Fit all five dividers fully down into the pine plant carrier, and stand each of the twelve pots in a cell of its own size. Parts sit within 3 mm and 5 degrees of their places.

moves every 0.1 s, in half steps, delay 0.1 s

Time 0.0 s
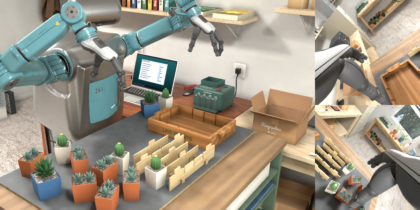C522 R463587525500600500585500448096t515488623i521606624m504606625e384580524 L547582606500600500415500552096t515512623i521394624m504394625e529565685

hold
R498492501e508502498 L498492501e504510493
R499478502e519502494 L496476501e505514482
R498462501e527496494 L498460501499500498500e502510472
R498452501e534490494 L499452502e497504468
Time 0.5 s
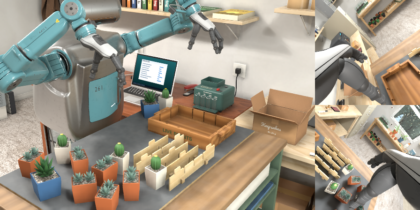C522 R463582525500600500585500448096t515488623i521606624m504606625e388580523 L546577606501600500415501552096t515512623i521394624m504394625e529567682

R498456501e532490497 L500458500e495500468
R502466499e530490497 L502468499e494498473
R503480497e521496500 L503482497501500502500e494506475
R504494499 L504496499
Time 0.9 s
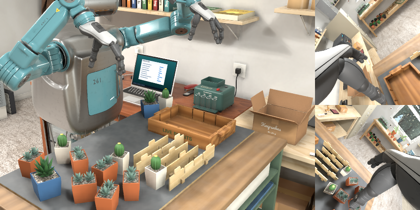C522 R463575525500600500585500448096t515488623i521606624m504606625e394578523 L547570606500600499415500552096t515512623i521394624m504394625e528567676

hold
hold
R498498501 L498498501
hold
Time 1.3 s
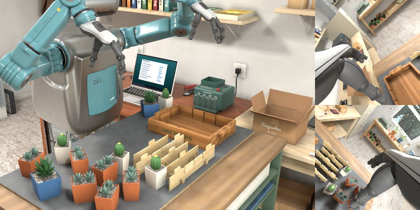C522 R463575525500600500585500448096t515488623i521606624m504606625e394578523 L547570606500600500415500552096t515512623i521394624m504394625e528568675

R504510501t500505501i500495501m500495500 L502506506
R512528507t500510501i500490501m500489500e487504498 L505516524e514508531
R523552514499502498500t500511501i500487501m500488500e481510499 L511530545e521506563
R534572523t500513500i500488500m500488500e487520498 L516540568e524504593
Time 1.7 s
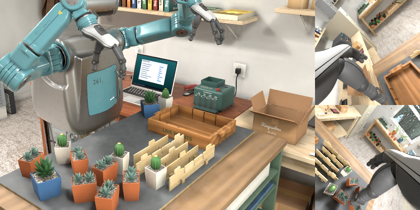C522 R466580526501600500585499447084t515497624i521595626m504596625e392579523 L548573611500600500415500552096t515512623i521394624m504394625e530569682

R546592530499504498500t500512500i500489500m500488500 L522548587e518504618
R559604537499504498500t500512500i500489500m500488500 L525552605e512514630
R566608541497504497500t500513500i500489500m500488500e515520495 L527550617e502532627
R571606543497504497500t500511500i500489500m500488500e548538498 L528548621e497542622
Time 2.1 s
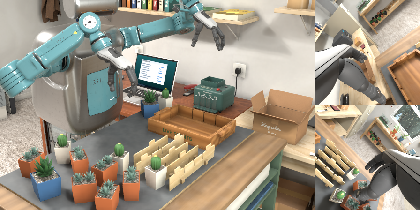C522 R477602533502600498583498445054t515512625i521580626m504581625e395585522 L553584632500600500415501552096t515512623i521394624m504394625e533573708

R574602547499504496500t500510500i500488500m500488500 L529544619
R579604547499504496500t500509500i500487500m500488500 L530546621
R581596547496506495500t500509500i500488500m500488500 L530544621
R579596549496506495500t500510500i500493500m500495500 L528544621
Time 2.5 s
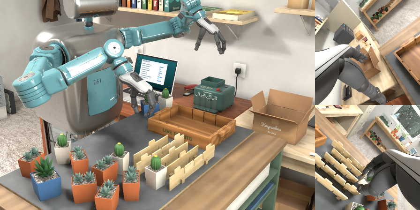C522 R494623543504600497581495442026t515524625i521565626m504566626e410595523 L559593657500600499415500553096t515512623i521394624m504394625e528582733

R574592547t500503500i500498500m500498500 L525544612502500499500
R566582541499504496500t500506498i500494498m500497499 L522542596
R553566532499504496500t500501500i500498500m500498500 L518536576
R538548522t500502499i500498499 L514528554
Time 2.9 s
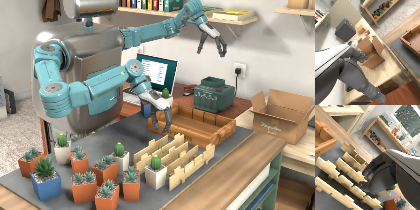C522 R508640552506600495579492440015t515531624i521559625m504562625e424605529 L564602678500600500415500553096t515512623i521394624m504394625e517587750

R522530512t501510498i500494498m500497499 L508518533
R510514505499500498500t500502500i500501500m500499500 L502510514
Rt500504499i500498500m500498499
Rt499496501i500504501m500501500
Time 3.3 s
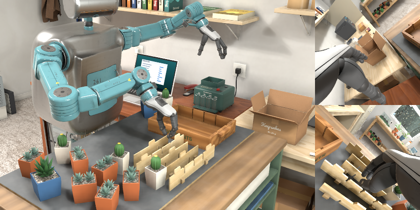C522 R511644554507600495579491440009t516535623i521558625m504560625e427607530 L565605682500600500415500553096t515512623i521394624m504394625e513587753

Ri500503501
R499508498m500501501e495494506 Le496486501
R499526498t500499501e493502506
R500540500498500501500
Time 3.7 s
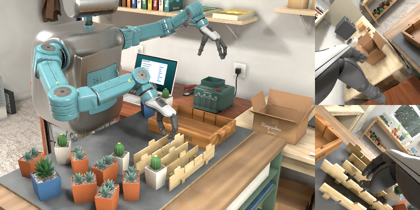C522 R511646553507600495579491440014t515533624i521561625m504561625e426607531 L565604682501600500415500553096t515512623i521394624m504394625e513585754

R500550500
R502542499
R498534501 L500498500
R498522501
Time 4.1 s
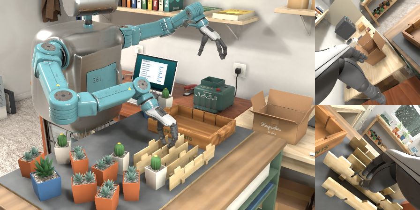C522 R511655553507600494579491440013t515533624i521561626m504561626e426611532 L565605682500600500415500553096t515512623i521394624m504394625e513586754

R500510500
hold
R500500500
hold
Rt500506500i500495500m500494500
hold
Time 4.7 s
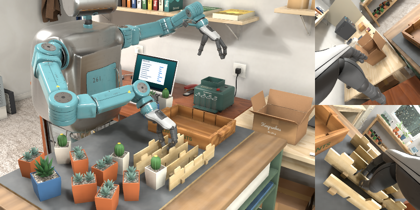C522 R511657553507600494579491440011t515534625i521560626m504560626e425612532 L565605682500600500415500553096t515512623i521394624m504394625e513586754

Rt500506500i500494500m500494500
Rt500505500i500494500m500494500
R500494500t500502500m500497500
R500484500t501505498i500497498m500499498
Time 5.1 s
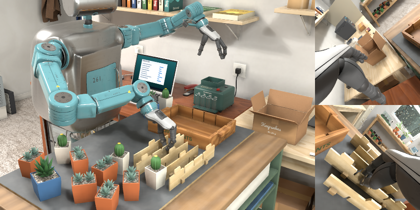C522 R511656553507600494579491440001t515538625i521554626m504554627e425612532 L565605682500600500415500553096t515512623i521394624m504394625e513586754

R500468500t501510496i499496497m500498498
R500450500t501513495i499495497m500497498
R502430506500494500500t501511496e506464492
R506410521502482499500i500493498m500495498e508452491
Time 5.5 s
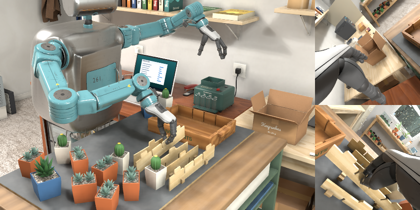C522 R511646554507600494580491441000t515540624i521554625m504555626e426607531 L565605682500600500415500553096t515512623i521394624m504394625e513585754

R511410536502466499500
R515430550502454499500
R517454557502446499500
R518468561502444499500
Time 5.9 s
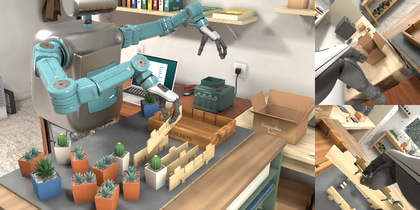C522 R514631564508600498594491468000t515539624i521554626m504554625e428600530 L565605682500600500415500553096t515512623i521394624m504394625e513585754

R518478561502444499500
R518488561502444499500
R518494559502444499500
R518500561502444499500e522498512
